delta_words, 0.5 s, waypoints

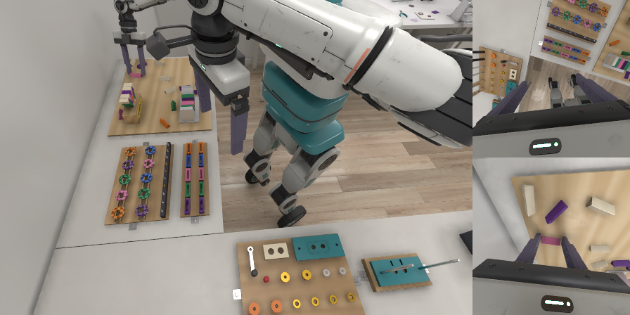R -456 657 927, -3 92 -38, 100 0 -9, 55. L -27 364 329, 0 100 0, -52 0 86, 128. Base. Camera 1532, 2 83 56, 100 -2 0

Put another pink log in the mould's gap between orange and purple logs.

R up 21 tipaway 0 close 10 B500500500
